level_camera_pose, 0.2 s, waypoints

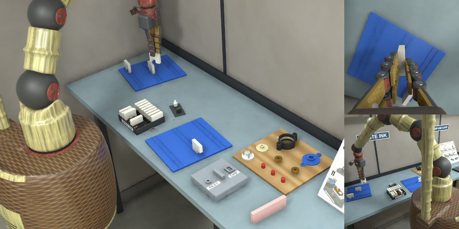R -174 1035 1961, 1 100 2, -56 2 -82, 11. Base. Camera 1171, -5 57 82, 100 9 0
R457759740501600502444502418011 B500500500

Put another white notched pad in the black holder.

R449759713500600501482501402007 B500501500
